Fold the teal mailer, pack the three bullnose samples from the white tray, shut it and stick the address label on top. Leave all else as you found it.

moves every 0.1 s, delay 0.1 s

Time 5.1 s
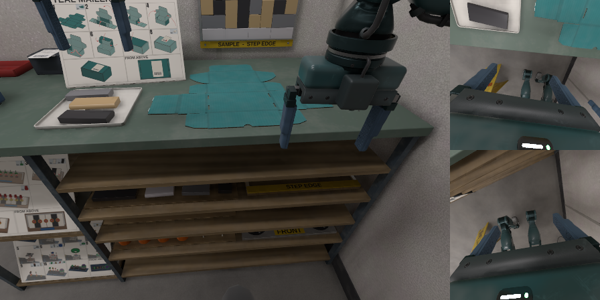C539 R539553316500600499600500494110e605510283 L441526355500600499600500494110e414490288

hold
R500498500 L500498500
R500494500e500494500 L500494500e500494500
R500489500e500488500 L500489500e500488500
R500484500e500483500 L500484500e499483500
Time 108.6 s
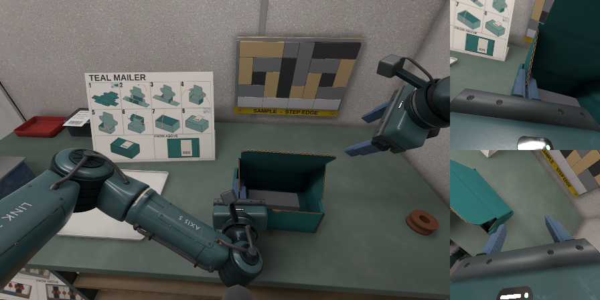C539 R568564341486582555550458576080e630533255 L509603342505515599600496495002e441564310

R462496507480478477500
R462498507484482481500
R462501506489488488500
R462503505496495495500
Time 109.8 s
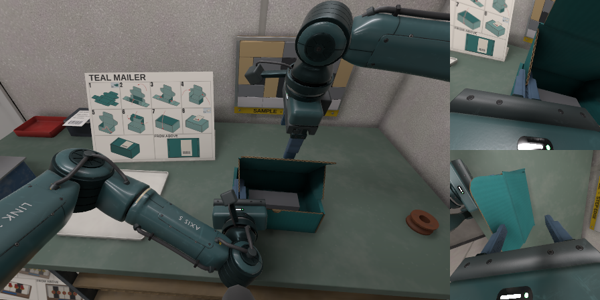C539 R534568339503597526510474596080e599519292 L509603342505515599600496495002e441564310

R500529493493500501500
R501532498491500501500
R501530502491500501500
R501527504492500500500
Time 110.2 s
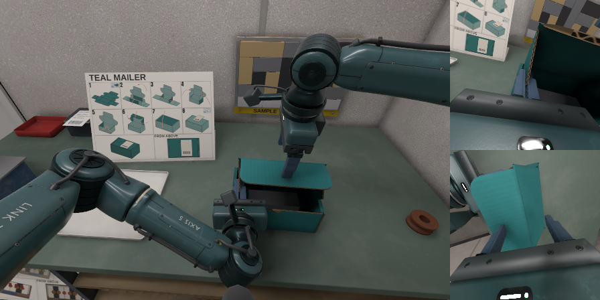C539 R533579336501599514510486598080e599525293 L509603342505515599600496495002e441564310

R501522505492500500494
R501517506493500501500
R502513507495500501483
R502509507e497502502
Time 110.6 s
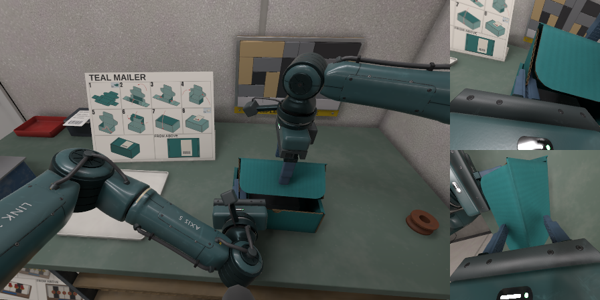C539 R534587338500600502510498600070e597530296 L509602342505515599600496495002e441564310

R501505505500500500479
R500502503
hold
hold
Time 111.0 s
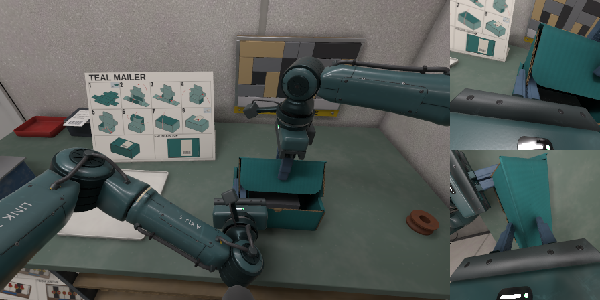C539 R534589339500600501509499600046e596530296 L509602343505516599600497496002e441563310

hold
hold
R503500502498500500500 L500501499500500500520
R505500503497500500503 L500501497
R504500503498500500500 L500499487
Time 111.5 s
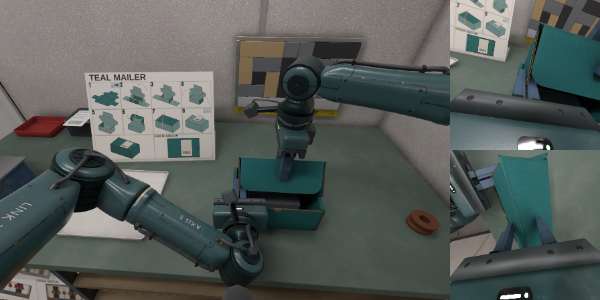C539 R534588339500600499509501600046e596530296 L509603342505516599600497496007e441564310

L500496478
L499495473e506503499
R502502500 L497495473e507502499
R502506498506500499500 L491494480e498502499
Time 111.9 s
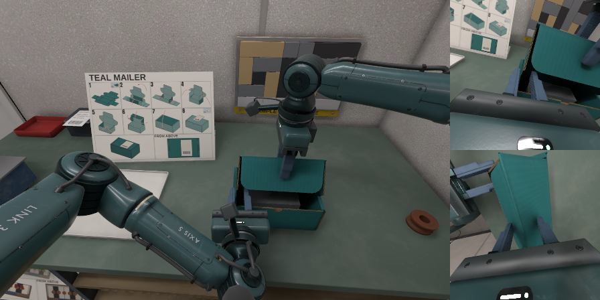C539 R535588340500600498509502600049e595531296 L509601333505516599600497495022e443565309

R501510495512500499500 L484493487498500501500e483505498
R500511493514500498497 L481492492491504504500e469496500
R500512493514500498496 L480491493484509508513e461481502
R499512493513500499490 L480490495479512511500e455470501
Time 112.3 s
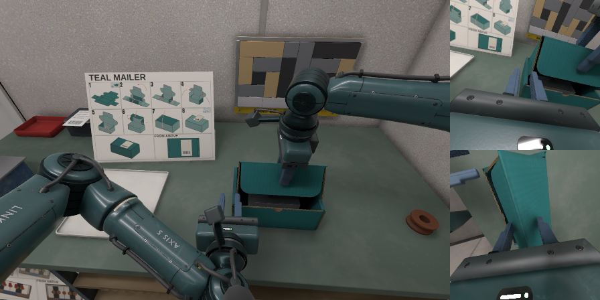C539 R535591338502599514509485599047e599531294 L502598327508525597600500491023e436565309

R499511493511500500500 L479490496476513513500e451462498
R499510493510500499508 L480490498475514514500
R499511493510500499512 L479489500474514514500
R499512493509500500500 L479490503474514513500
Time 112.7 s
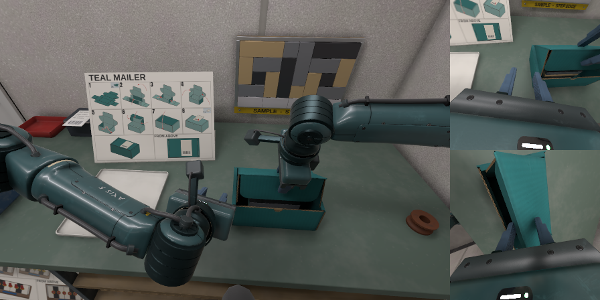C539 R535596335503595532508468594046e602531292 L493593325518559579594513469035e416550308

R499512494506500500512 L480490505474513513500
R500509493495500500500 L481489507474513513500
R500505492483500501514 L481489508474514513500
R500505489477500502500 L481489509473514513500
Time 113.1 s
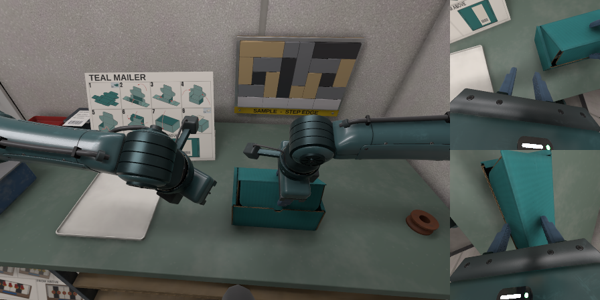C539 R535599332503594533508467594067e603533292 L485589328517586548583514446035e402536302

R499506487476500502518 L481489508473514513500
R499510486481500502500 L482490508474514514500
R498514487487500501500e496504503 L483490507476514513500
R499519490492500501500 L490494504484509508500e514493507
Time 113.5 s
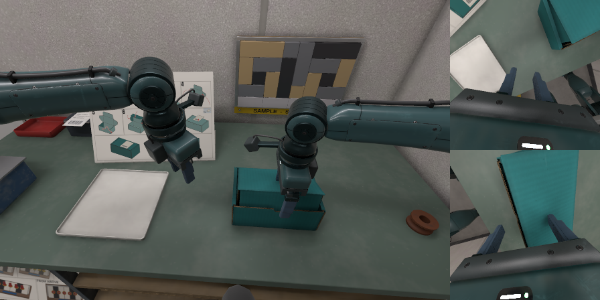C539 R534601328500600505509495599090e601535293 L477584332504599510568504427035e403529301

R499518495
R500512497
R500502498
R502482499 L500500500500500500500
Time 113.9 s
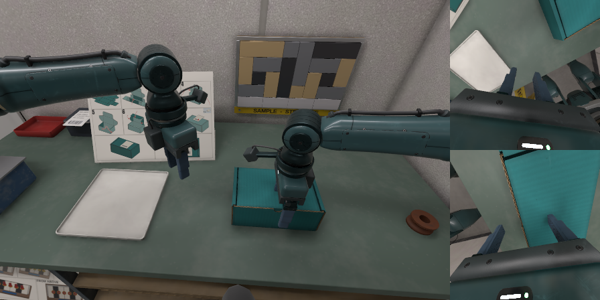C539 R534607326500600501509499600090e600537294 L475583332500600500564500423035e406528303

R504466500 L500500500
R503473500
R502490500
hold
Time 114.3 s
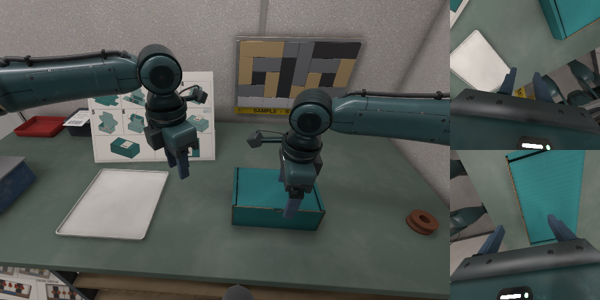C539 R535597325500600500509500600090e602533293 L475583332500600500564500423035e406528303

hold
hold
B500503500
B500509500
R499500500 B500515500
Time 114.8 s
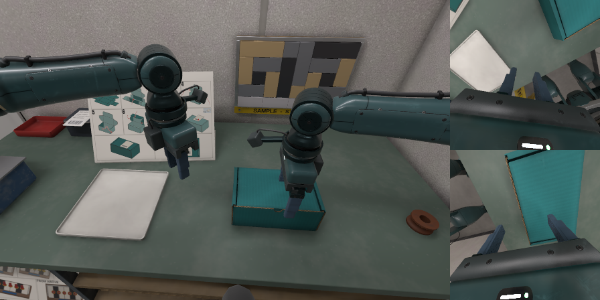C539 R535597326500600500509500600090e602533292 L475583332500600500564500423035e406528303

B500521500
B500526500
B500530500
B500533500
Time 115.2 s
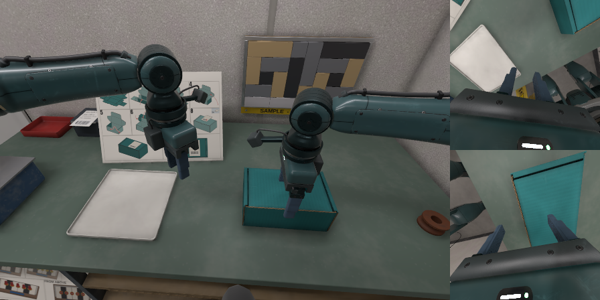C539 R535597325500600500509500600090e602533292 L475583332500600500564500423035e406528303

B500535500
B500535500
B500535499
B500533499
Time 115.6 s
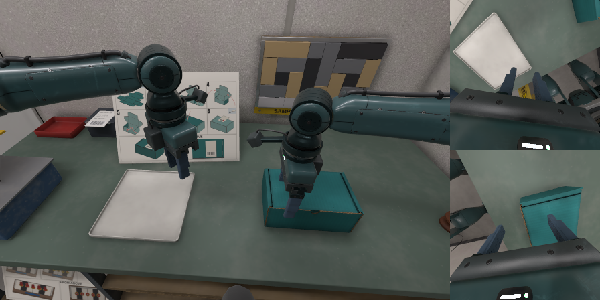C539 R535597325500600500509500600090e602533292 L475583332500600500564500423035e406528303

B500531500
B500526500
B500521500
B500515500
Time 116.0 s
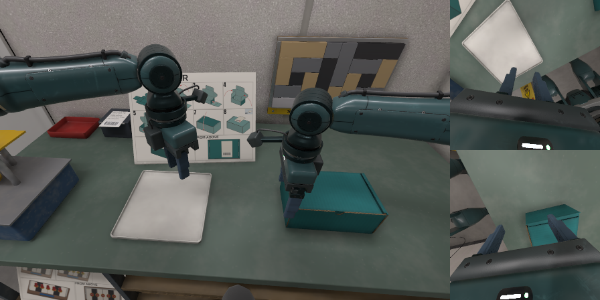C539 R535597325500600500509500600090e602533292 L475583332500600500564500423035e406528303

B500510500
hold
hold
hold
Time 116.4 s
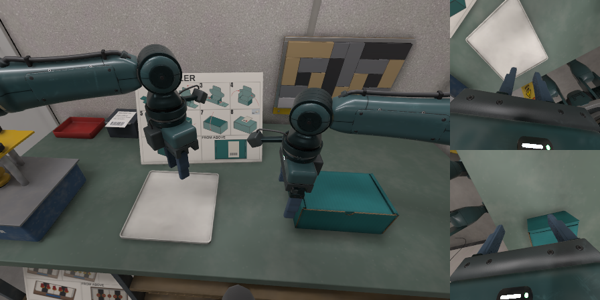C539 R535597325500600500509500600090e602533292 L475583332500600500564500423035e406528303

L500500500
hold
hold
hold
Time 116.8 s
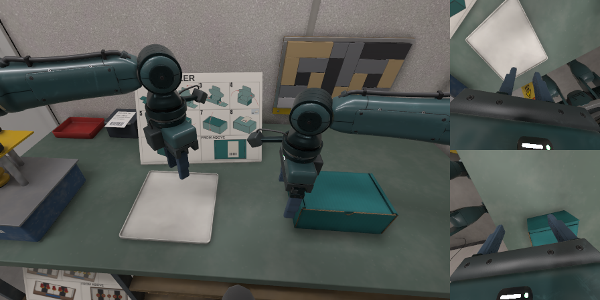C539 R535597325500600500509500600090e602533292 L475583332500600500564500423035e406528303

R503497500500501500460 L497501503
R516484500500508500460 L480504516502501501500
R531471500500516500460 L461508530505502502500
R544472501500520500460 L451511536511506505500
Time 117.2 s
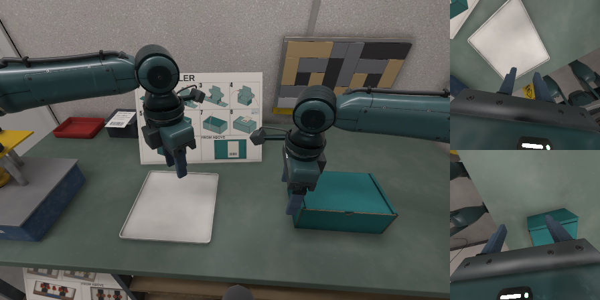C539 R538595325500600500514500599076e604532291 L472583335500600501563501423035e404528302

R550481502500521500468 L450511537518509509500
R554489503500521500500e528497469 L450511538522510511500e476502482
R555493504500520500500e525499470 L451511538523511511500e478502481
R554495505499520500500e521501472 L451510538523511511500
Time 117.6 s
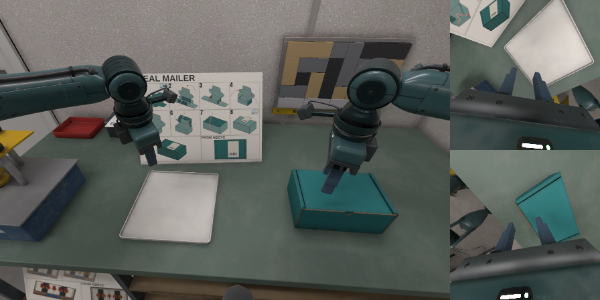C539 R558585326500600501543500590040e616529278 L451588351490597524553526419035e394531295

R555495505499521500500 L450510538523511511500
R555495505500521499500 L451511539522511511500
R552495504500519499500 L453512540522511511500
R532497502500512500500 L458512544523511511500
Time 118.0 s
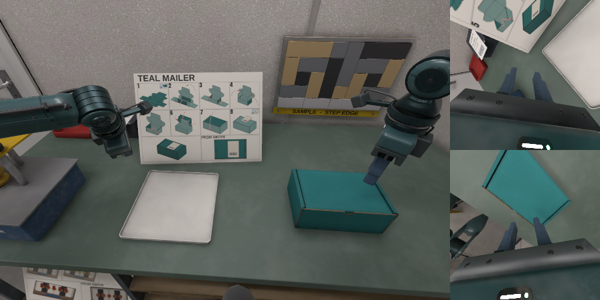C539 R582583328500600500568500573035e625530267 L430593367483581556534558426035e385534287

R512499501 L461513548523511511500
L466513552523511511500
L470514553522511510500
L474515554519510509500e516525515
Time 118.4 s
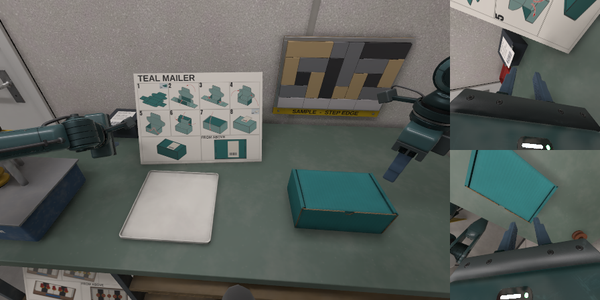C539 R590582329500600500576500565035e627531263 L413598388483556581512583445035e383542285

L476514550515508507500e522527520
L486509530508505504500
R500500500 L495504510503502501500
L501500501
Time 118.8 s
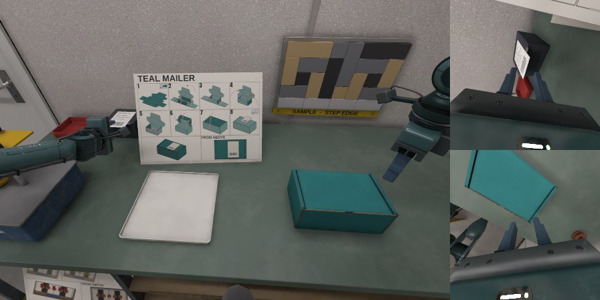C540 R590582329500600500576500565035e627531263 L403604406488536592497593463035e390552290

hold
L501501503
L498507515
L495513527500501500500
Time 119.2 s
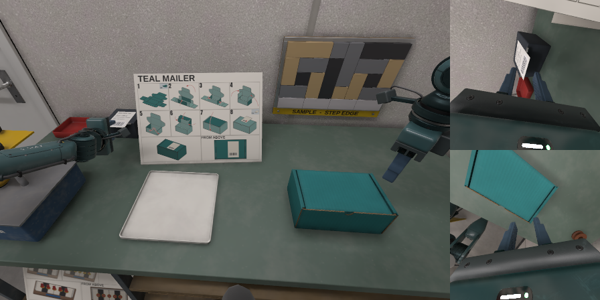C539 R590582329500600500576500565035e627531263 L403604407488535593497593464035e390553291

L496513527
L498508520
L499504513
L499503508
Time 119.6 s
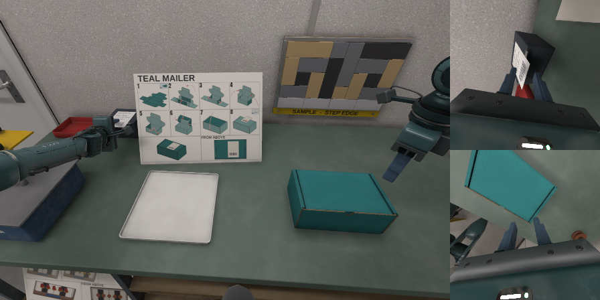C539 R590582329500600500576500565035e627531263 L401609417489536593497593464035e401559298

hold
L500501501
hold
L500500500500500500465
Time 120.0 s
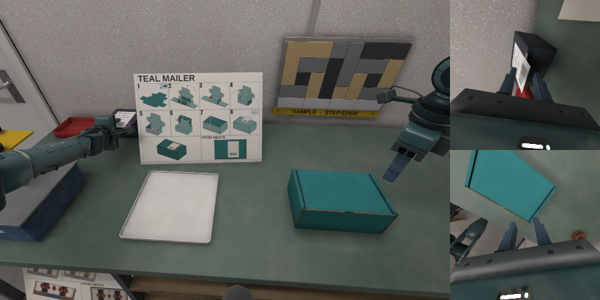C539 R590582329500600500576500565035e627531263 L401610420489535593497593464035e404560300

L500500500
hold
hold
hold
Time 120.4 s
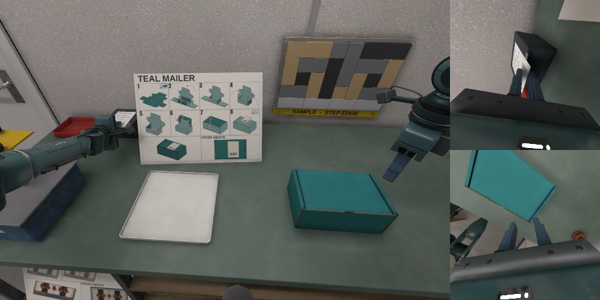C539 R590582329500600500576500565035e627531263 L401610420489535593497593464009e404560300

hold
L500506499
L501504496
L501498493
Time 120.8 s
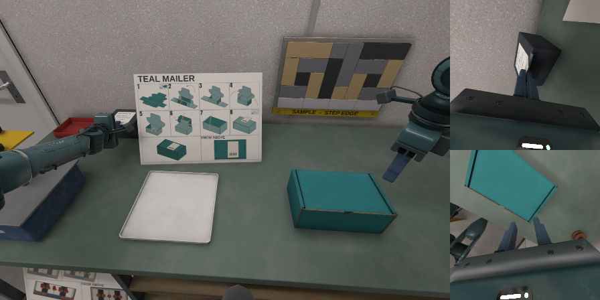C539 R590582329500600500576500565035e627531263 L401607420489534594497594466000e404560300

L502486490
L502473487
L503466489
L507467487e481470489
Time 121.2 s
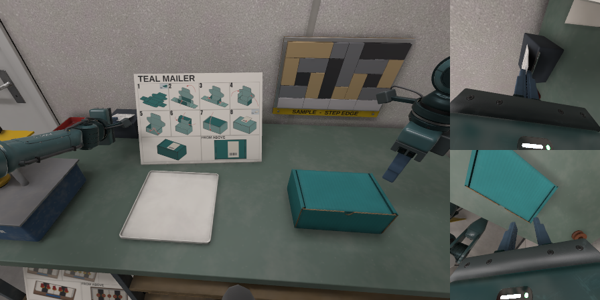C539 R590582329500600500576500565035e627531263 L401600416489535593497593464000e397553297

L511475473e475476481
L514487458e471487474
L514493452e471491469
L515494452
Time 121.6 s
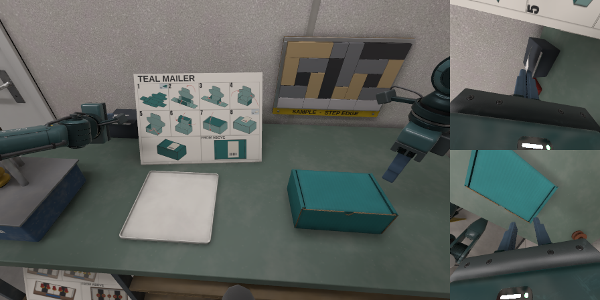C539 R590582329500600500576500565035e627531263 L407591402489536593497593464000e387543289

L516493452
L516494450
L515494451
L515496452
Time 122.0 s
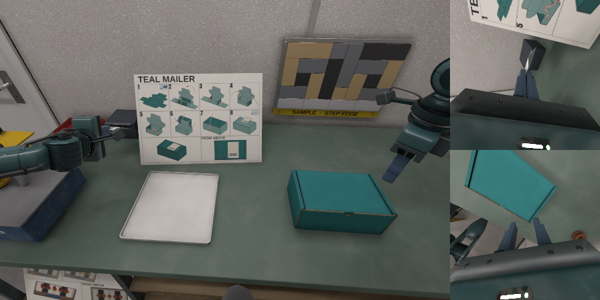C539 R590583329500600500576500565035e627531263 L413589381489536593497593464000e377542276

L515496452
L514496454
L509497471
hold
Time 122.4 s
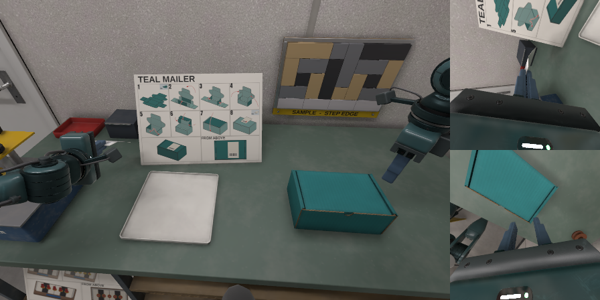C539 R590583329500600500576500565035e627531263 L419587361489536593497593464000e371543265

L500499501
hold
hold
B499497500
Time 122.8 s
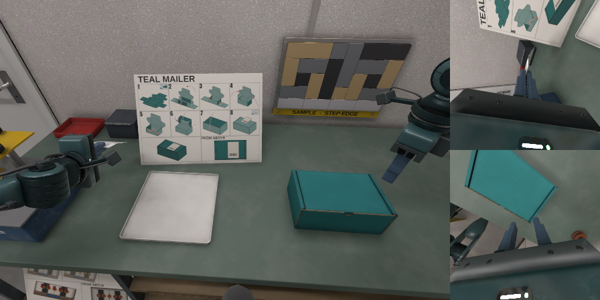C539 R590583329500600500576500565035e627531263 L419587360489536593497593464000e371543264

B499491500
L501500500 B498484500
B496478500
B495473501
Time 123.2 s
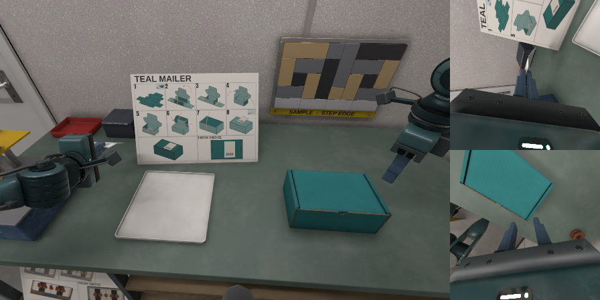C539 R590583329500600500576500565035e626531263 L419587360489536593497593464000e370543264

B495469501
B495467501
B494465500
B494465500
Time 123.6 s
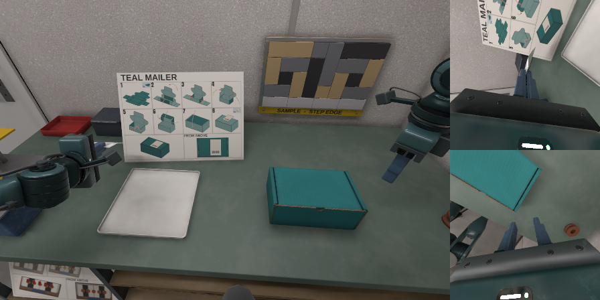C539 R590583329500600500576500565035e625531263 L419587360489536593497593464000e369543264

B494466500
B495467501
B495471501
B496475501
